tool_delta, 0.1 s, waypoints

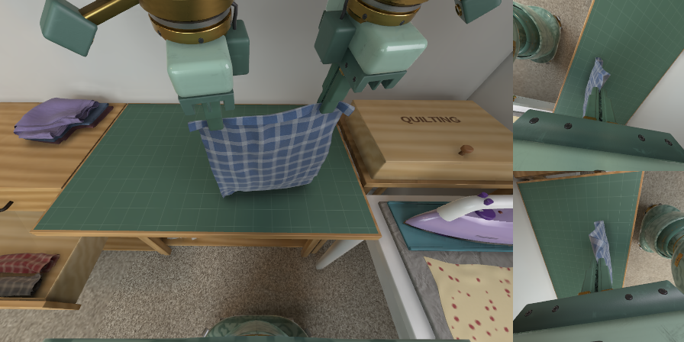R 107 161 260, -6 97 24, 21 25 -95, 2. L -59 164 223, -5 97 24, -21 -24 95, 2. Base. Head 0 52. Camera 1284, 0 78 62, 100 0 0

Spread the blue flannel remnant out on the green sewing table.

R489513478501501507499 L510495481498498507501 B500500500 E500500
